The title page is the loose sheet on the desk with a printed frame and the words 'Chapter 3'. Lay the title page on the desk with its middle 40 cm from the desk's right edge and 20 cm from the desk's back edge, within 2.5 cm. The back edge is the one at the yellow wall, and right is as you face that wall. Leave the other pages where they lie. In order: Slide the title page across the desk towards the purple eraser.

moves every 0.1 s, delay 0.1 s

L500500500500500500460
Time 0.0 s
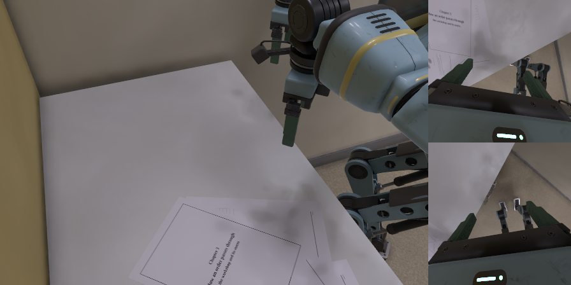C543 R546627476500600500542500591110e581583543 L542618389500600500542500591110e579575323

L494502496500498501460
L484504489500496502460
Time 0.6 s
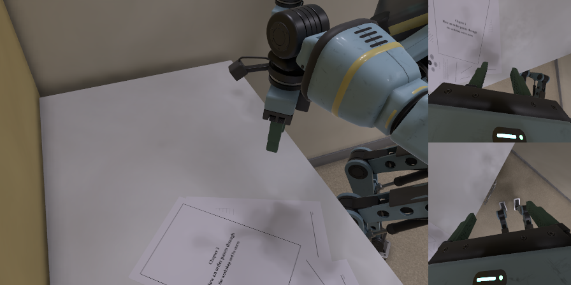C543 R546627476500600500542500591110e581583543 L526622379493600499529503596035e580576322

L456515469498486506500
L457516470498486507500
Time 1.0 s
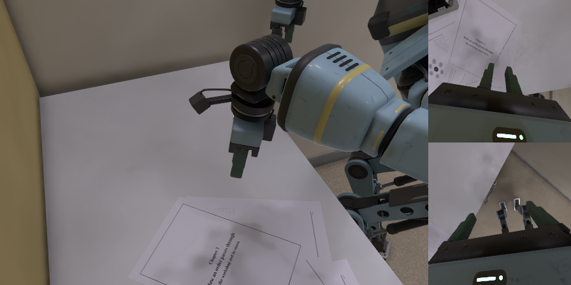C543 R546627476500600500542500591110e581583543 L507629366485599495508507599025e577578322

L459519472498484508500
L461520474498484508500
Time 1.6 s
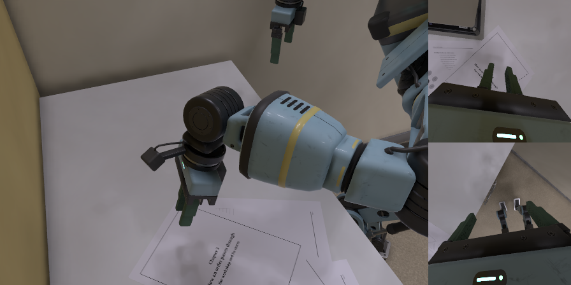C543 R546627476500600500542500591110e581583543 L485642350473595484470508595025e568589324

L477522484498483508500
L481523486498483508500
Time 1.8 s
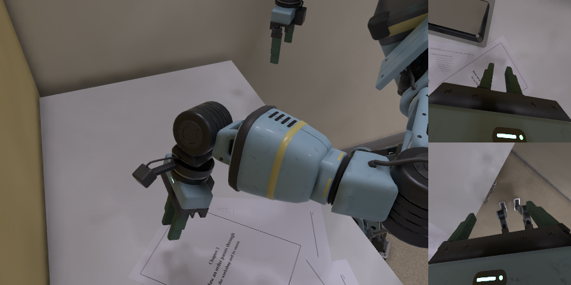C543 R546627476500600500542500591110e581583543 L479647347470593479458507590025e566594324

L485523489499483508500
L488523491499484509500
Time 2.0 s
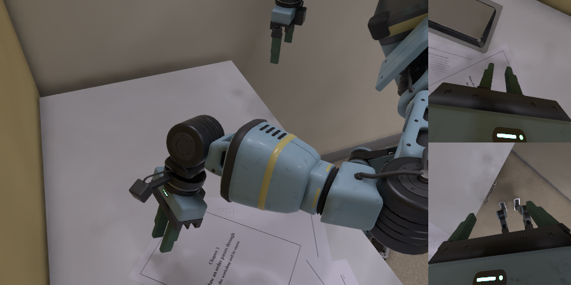C543 R546627476500600500542500591110e581583543 L476652344468591474446505584025e564598325

L492522493498485508500
L495518495498487506500
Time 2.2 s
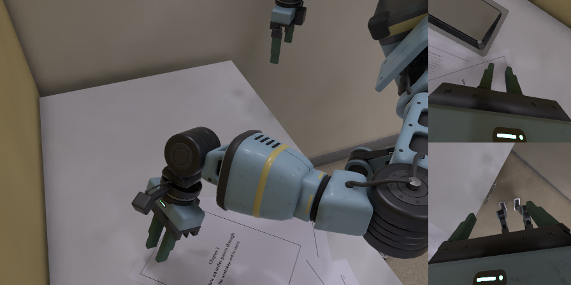C543 R546627476500600500542500591110e581583543 L474657343465589469437502577025e563602326

L498513497499491504500
L499509499500494503500
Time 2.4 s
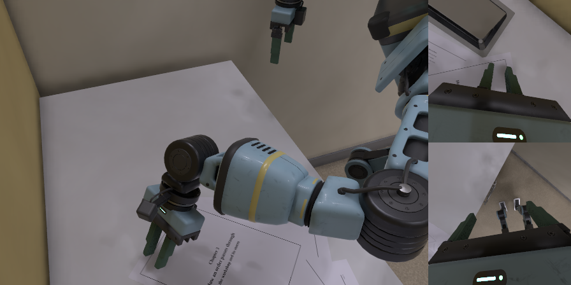C543 R546627476500600500542500591110e581583543 L474660342465587466431501572025e562604326

L500505500500497502500
hold
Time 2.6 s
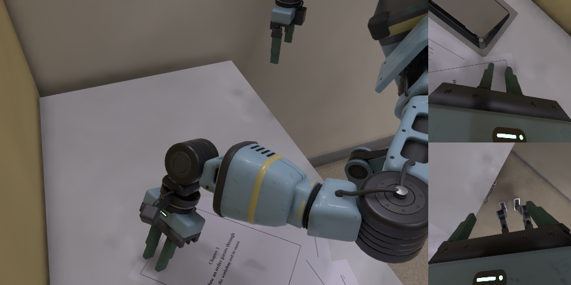C543 R546627476500600500542500591110e581583543 L474661342465587465429499570025e562605326

hold
hold
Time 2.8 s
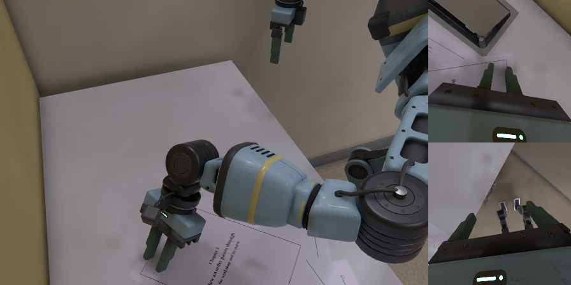C543 R546627476500600500542500591110e581583543 L474661342465587465429500571025e562605326

L500501501
L500503502
L501505502
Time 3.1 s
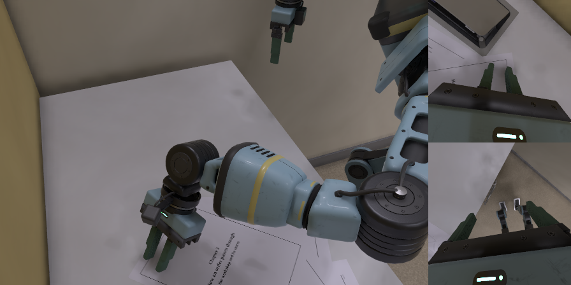C543 R546627476500600500542500591110e581583543 L474662342464587465429499571025e562605326

L502505503499500499500
L501505503
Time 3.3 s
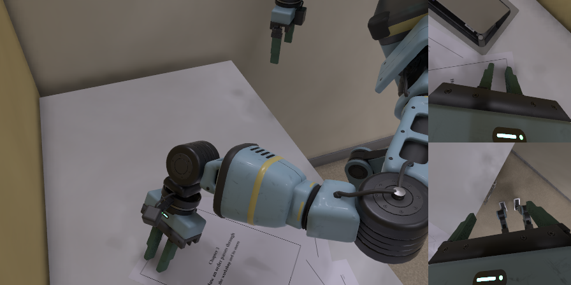C543 R546627476500600500542500591110e581583543 L474663343465587464429500571025e561606327

L500506502
L500506500
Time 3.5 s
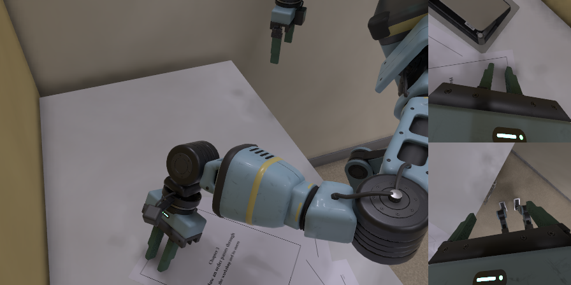C543 R546627476500600500542500591110e581583543 L474664344465587464429501571025e561607327

L500506500
L500505500
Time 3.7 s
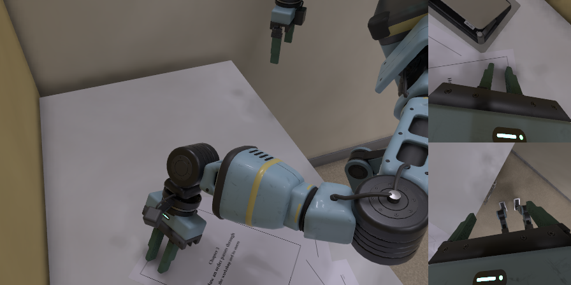C543 R546627476500600500542500591110e581583543 L474665344465587464429501571025e561608327

L500506500
L500500500
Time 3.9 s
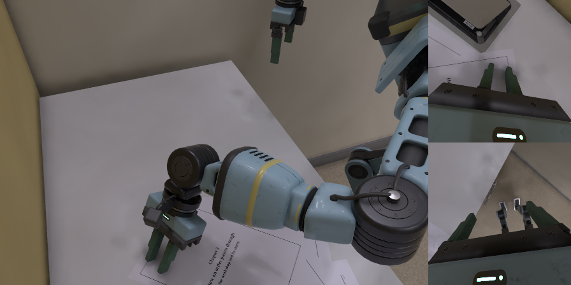C543 R546627476500600500542500591110e581583543 L474665344465586464429500571025e561608327

hold
hold
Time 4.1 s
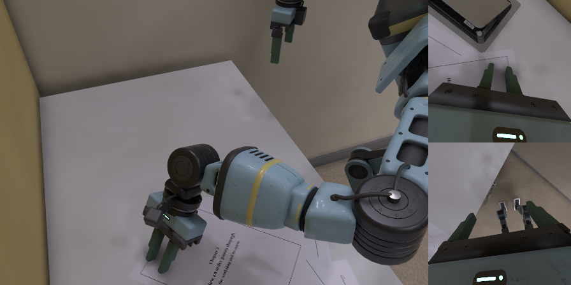C543 R546627476500600500542500591110e581583543 L474665344465587464429501571025e561608327

hold
hold
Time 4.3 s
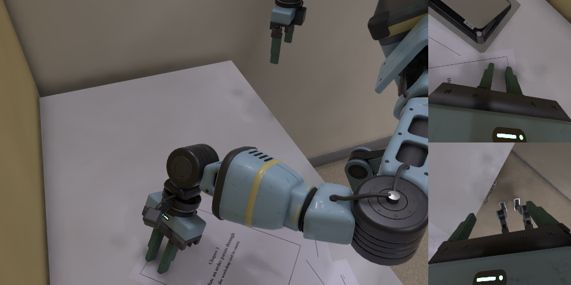C543 R546627476500600500542500591110e581583543 L474665344465587464429501571025e561608327

hold
L499501503500501500500
L496503510500503500500
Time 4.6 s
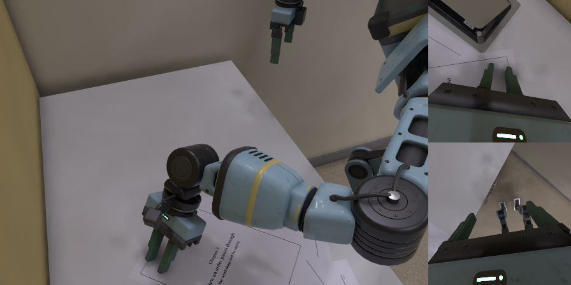C543 R546627476500600500542500591110e581583543 L474665344465587464430501571025e561608327

L492504519500507500500
L488505528500511500500
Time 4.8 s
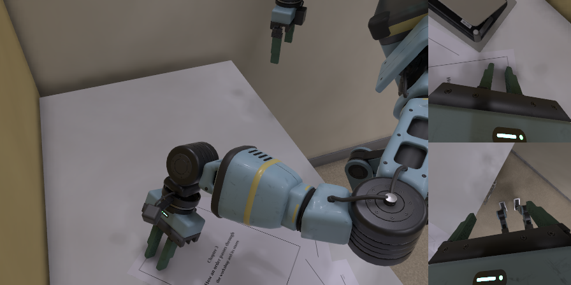C543 R546627476500600500542500591110e581583543 L472665348463586466433500574025e560611328

L484505536500514499500
L482506542500516499500
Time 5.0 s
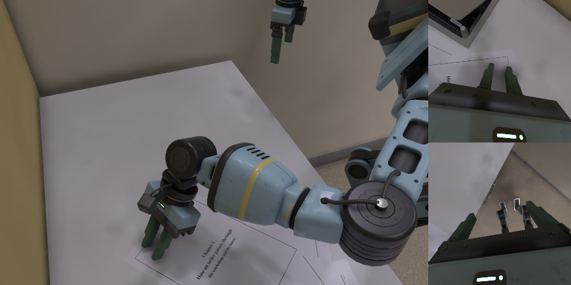C543 R546627476500600500542500591110e581583543 L469665355459586470440500580025e557616331

L481506544500517499500
L481506545500517499500
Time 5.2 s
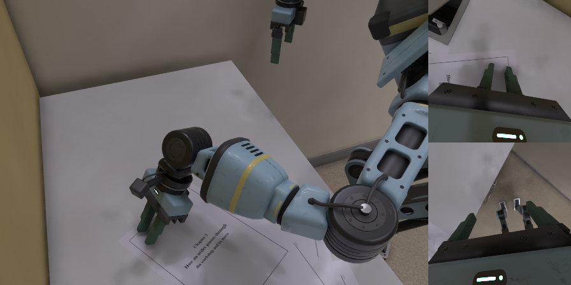C543 R546627476500600500542500591110e581583543 L465665364456586475450500587025e554621335

L480506546500517499500
L480506545500517499500
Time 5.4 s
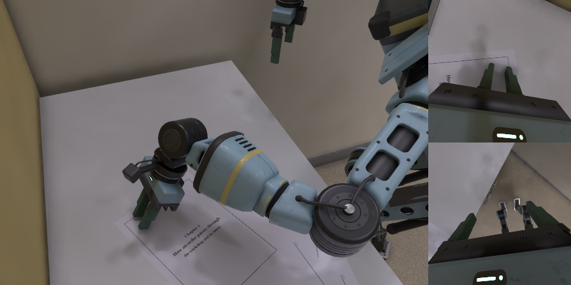C543 R546627476500600500542500591110e581583543 L460664374453586480461500592025e549625340

L481506545500517499500
L481506545500517499500
